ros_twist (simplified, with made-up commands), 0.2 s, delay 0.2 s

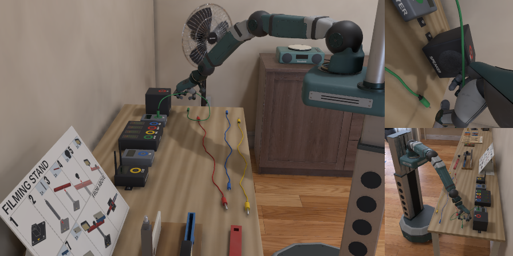R 778 -268 62, 12 -49 -86, 97 24 0, 14, tips 17 26 106, 17 67 108, 6 44 74. Base. Camera -105 1453 698, 41 -83 -38, -90 -44 1

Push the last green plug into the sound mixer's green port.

twist: {linear: {x: -0.002, y: 0.000, z: 0.000}, angular: {x: 0.00, y: 0.00, z: 0.00}}
gripper: {position: 0.014}
thumb: {thumb_x: 0.000, thumb_y: 0.000, thumb_z: 0.000}
index: {index_x: 0.000, index_y: 0.000, index_z: 0.000}
middle: {middle_x: 0.000, middle_y: 0.000, middle_z: 0.000}
cmd_vel: {linear: {x: 0.000, y: 0.000}, angular: {z: 0.00}}
